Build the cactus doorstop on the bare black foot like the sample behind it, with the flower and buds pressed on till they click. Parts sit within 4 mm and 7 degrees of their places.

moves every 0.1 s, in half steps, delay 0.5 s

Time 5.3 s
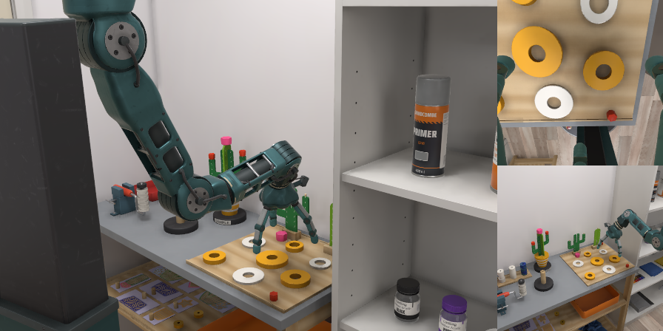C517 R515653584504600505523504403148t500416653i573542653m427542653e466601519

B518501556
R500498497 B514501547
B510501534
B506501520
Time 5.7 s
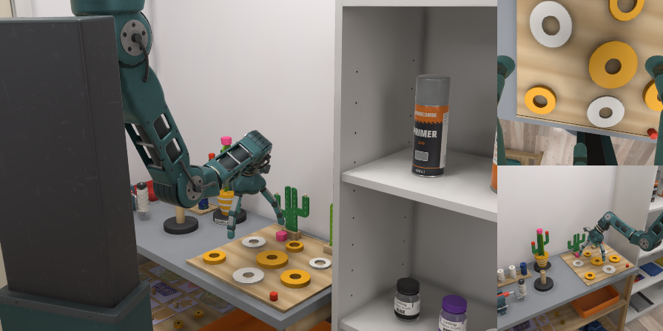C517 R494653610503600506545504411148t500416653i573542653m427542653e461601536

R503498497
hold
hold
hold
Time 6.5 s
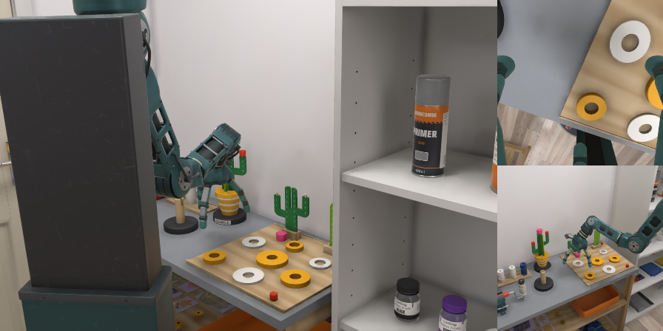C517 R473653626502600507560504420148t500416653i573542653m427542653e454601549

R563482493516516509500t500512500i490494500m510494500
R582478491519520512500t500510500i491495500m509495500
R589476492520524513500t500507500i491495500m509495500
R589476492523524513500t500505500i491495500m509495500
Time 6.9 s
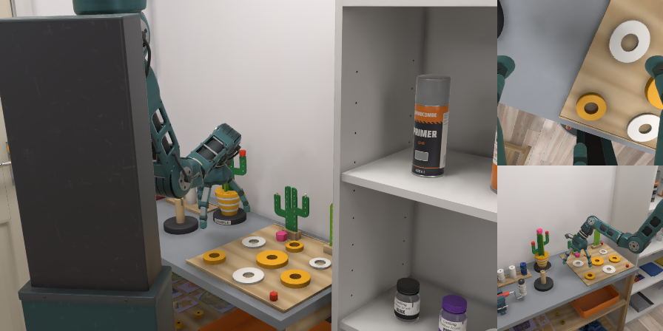C517 R474653626502600507560504420148t500416653i573542653m427542653e454601549

R586478492525524512500t500505500i491495500m509495500
R586478492523524510500t500506500i491495500m509495500
R588480494523524510500t500507500i491495500m509495500
R589484492523524510500t500508500i491495500m509495500
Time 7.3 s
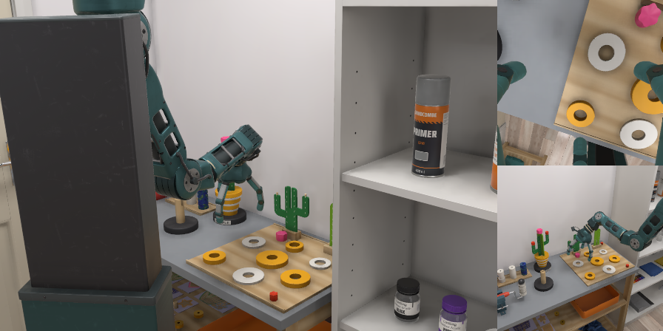C517 R488649625496598519548519415126t500429653i562536653m438536653e458601547

R587492491524522509500t500508500i496498500m504498500
R580500493523520508500t500508500i496498500m504498500
R558512496519516506500t500508500
R532522497512512505500t500503500i489494499m511494499
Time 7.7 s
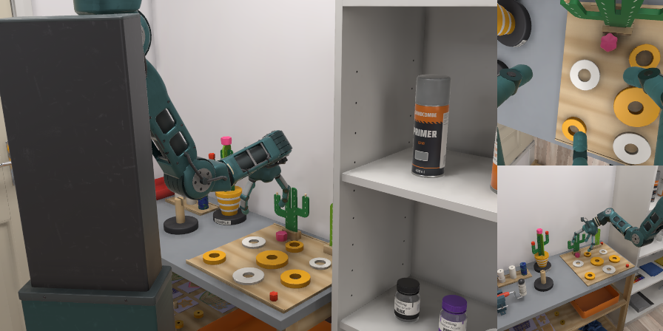C517 R506644625492593537530538412105t500436653i551530653m449530653e466599544

R513518498t500499500i499499500m501499500
R503508500501502499500t500502500
hold
hold
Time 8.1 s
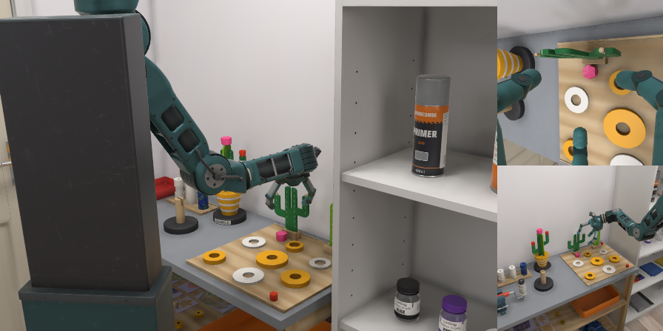C517 R524642623492584553513554417089t500445653i545526653m455526653e475596543

hold
R500508500e499510499
R500522500e499524499
R500538500e500538500
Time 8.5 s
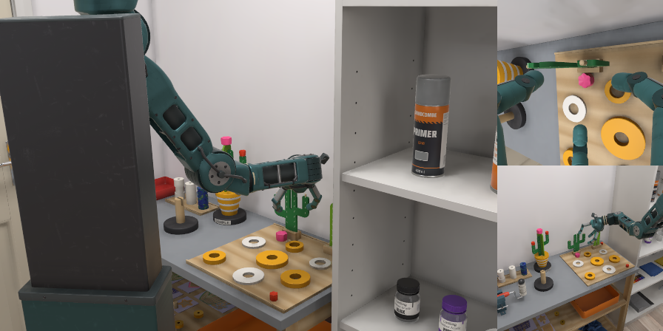C517 R527645623493582557510557419082t500448653i542524653m458524653e477595543

R500550500e500544500
R500558500e501544501
R500550500e500542500
R500542500e500542500
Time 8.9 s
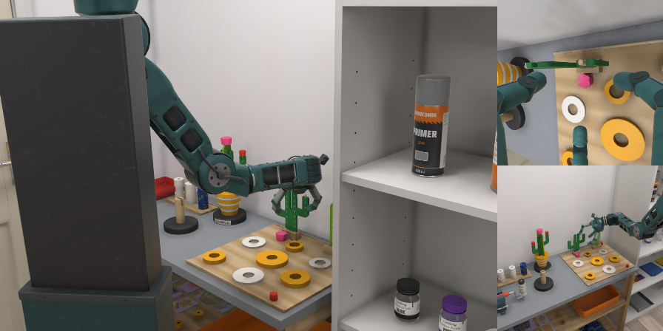C517 R527647623494582557510557419083t500450653i543525653m457525653e477596543

R500540500e500542500
R500540500e500542500
R500538500e499542499
R500532500e497544497
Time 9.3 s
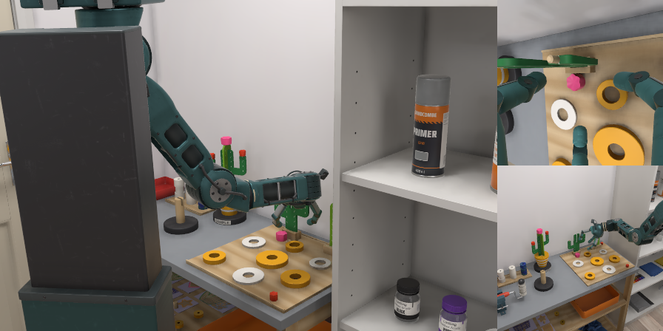C517 R527658623493582557510557418083t500450653i543525653m457525653e477604543

R500520500e497534497
R500506500
hold
hold
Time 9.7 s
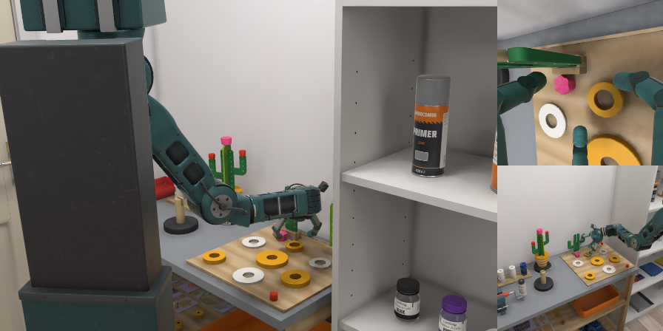C517 R527666623494582557510557419083t500450653i543525653m457525653e477613543

hold
R500502500i499500500m501500500
R500512500t500506500i495497500m505497500
R500520500t500512500i490494500m510494500
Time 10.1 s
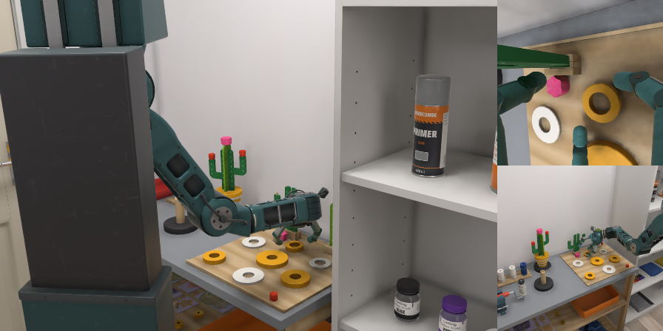C517 R527670623494582557510557419083t500450653i543525653m457525653e477620542

R500524500500502500500t500512500i490494500m510494500
R501522499t500512500i489494500m511494500
R499514499t500504499i495497499m505497499
Rt500507498i491495497m509495497
Rt500509497i487493495m513493495
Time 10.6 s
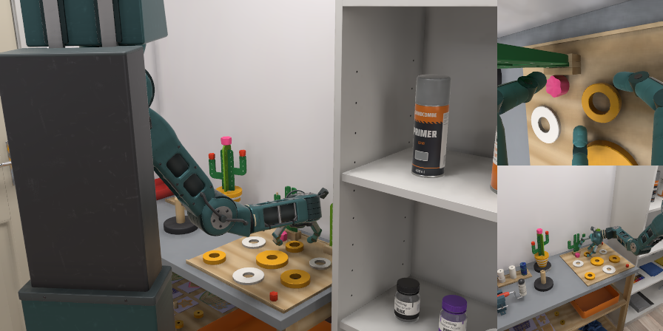C517 R527671623494582557510557418081t500451653i542524653m458524653e477620543

Rt500509497i486492495m514492495
Rt500506498
hold
hold
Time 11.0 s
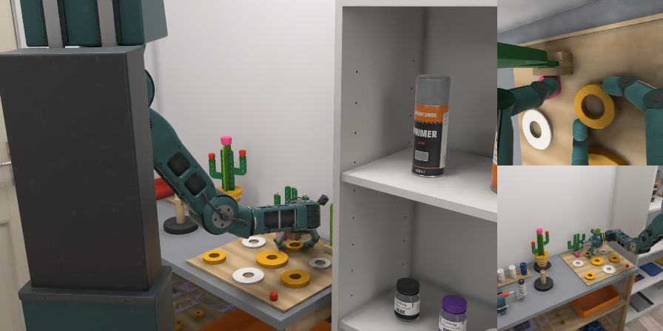C517 R527675623494582557509557418056t500465653i532519653m468519653e478619543

R494482500
R483464501500498500500
R455456510500496500500
R430454523500494500500
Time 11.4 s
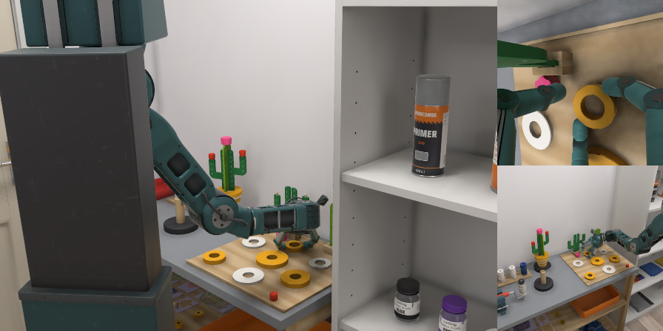C517 R527675623494582557509557418048t500474649i531518652m469518652e478619543

R415456536500494500500
R414460546500494500500
R416466553500492500500
R417466557500492500500
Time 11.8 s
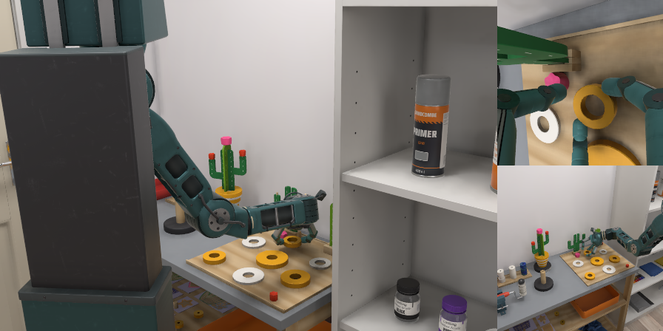C517 R525670623494582557510557418048t500474649i531518652m469518652e476621542

R417468560500492500500
R419470561500492500500
R419470561500492500500
R417472560501494501500
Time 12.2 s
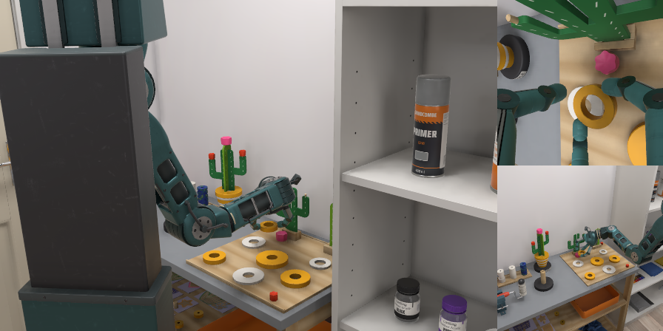C517 R507661631491582556513557419048t500474649i531518652m469518652e465625541

R417474560501494501500
R415476560500494500500
R412480557500492500500
R412482554500492500500
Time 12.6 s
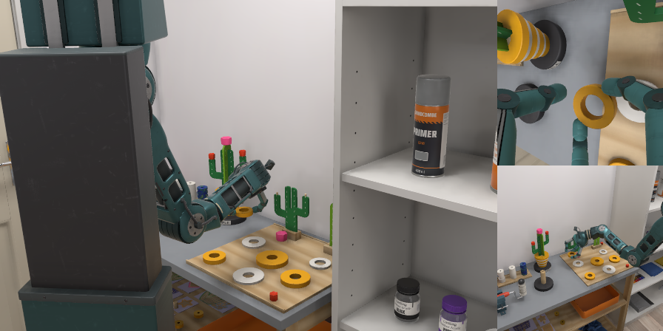C517 R489654644489583555518556419048t500474649i531518652m469518652e460626545

R410486550500494500500
R408490549500496500500
R408500540500496500500
R415508533500496500500
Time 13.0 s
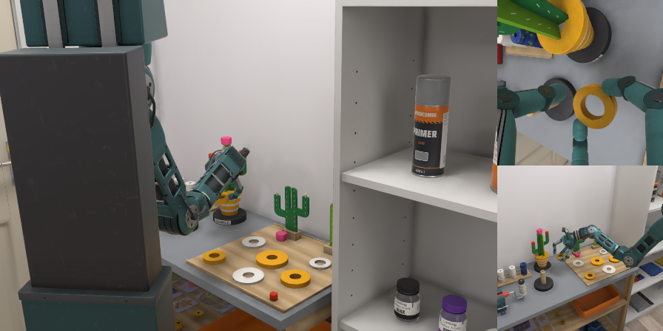C517 R471649657486583554522556420048t500474649i531518652m469518652e456624552

R440520521
R466522510
R486516503
hold
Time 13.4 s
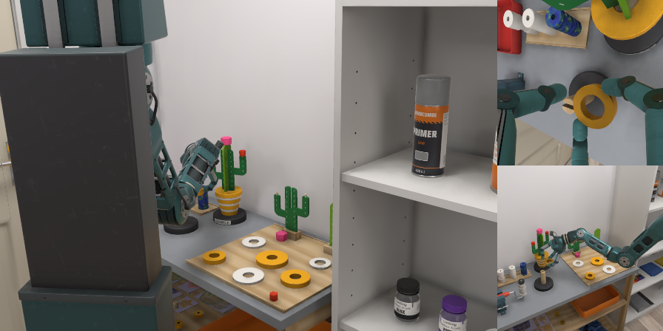C517 R452647668484583553525556421048t500474649i531518652m469518652e450622559

hold
hold
hold
R501512499
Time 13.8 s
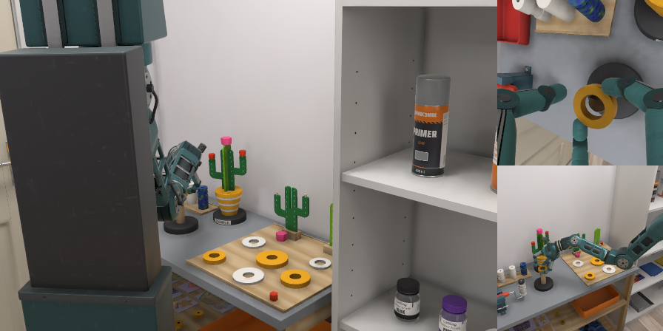C517 R440651671483583553527555421048t500474649i531518652m469518652e445621562

R501524499
R500536500
R500544500
R500560500
R500572500
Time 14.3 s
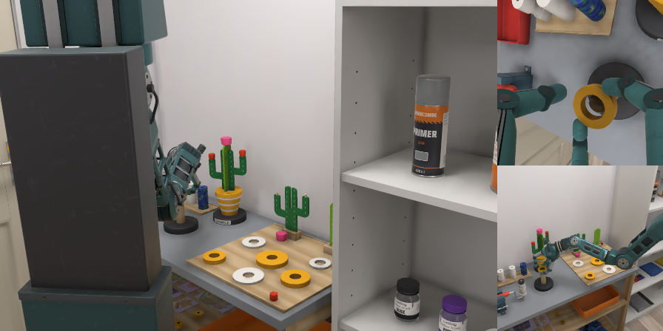C517 R440651671483583553526556421048t500474649i531518652m469518652e445621562

R500564500
R500548500
R500526500
hold
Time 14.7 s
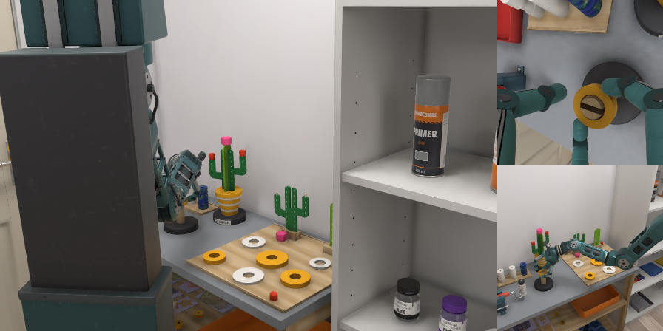C517 R440658671483583553526556421048t500474649i531518652m469518652e445621562

hold
hold
hold
Rt500495501i492495497m508495497
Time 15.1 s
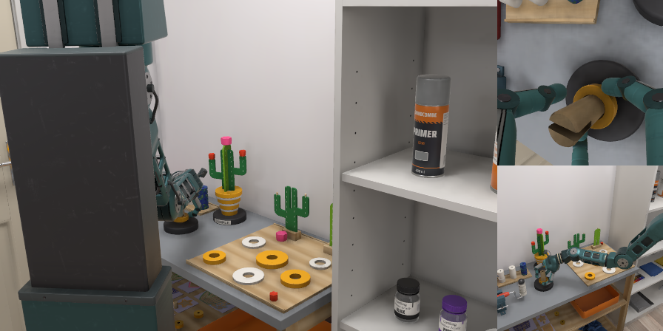C517 R440671671483583553526556421048t500474649i531518652m469518652e445620563

Rt500487503i501500500m499500500
Rt500482503i507504500m493504500
Ri507504501m492504501
Ri507504501m492504501
hold
Ri504502500
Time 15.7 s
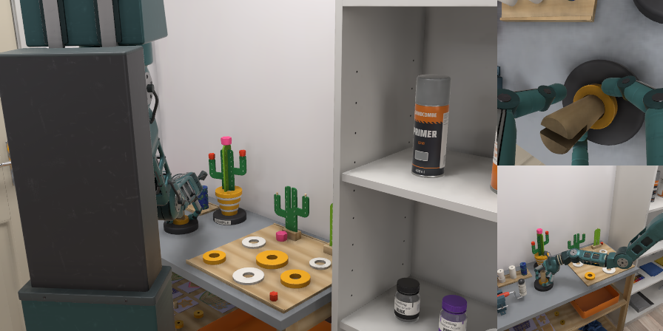C517 R440672671483583553526556421048t500474649i531518652m469518652e445620563

R500500500m495503500
R500480500
R499458499
R500442500i499500500m500500501
